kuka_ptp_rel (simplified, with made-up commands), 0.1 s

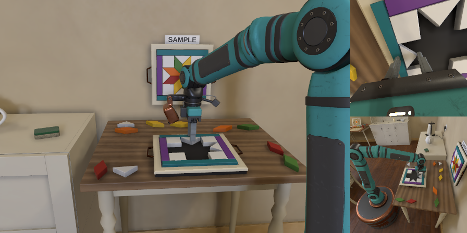R joints 2 5 106 0 69 -74, 690 -27 45, 0 0 -100, -95 32 0, 45. Base. Camera -121 414 424, 86 -39 -31, -41 -91 1

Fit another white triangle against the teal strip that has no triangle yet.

PTP_REL {A1 0.07, A2 -0.22, A3 -0.38, A4 0.00, A5 0.59, A6 -0.07}
